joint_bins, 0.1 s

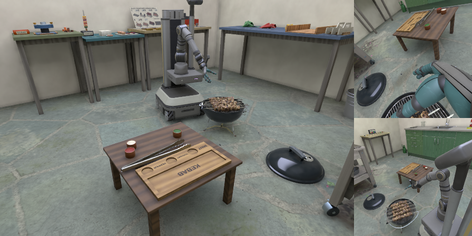R joints 28 14 37 126 46 -10 42, 543 85 521, 55 66 -51, 52 -75 -41, 81, tips 13 -10 103, 18 89 104, 3 90 105. Torso joints 84. Base. Camera 2073 -791 1019, -84 31 -44, 35 94 -1

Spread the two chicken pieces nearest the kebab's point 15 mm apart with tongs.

128 128 128 128 128 128 128 255 128 128 128 128 128 128 128 128 128 128 129 125 129
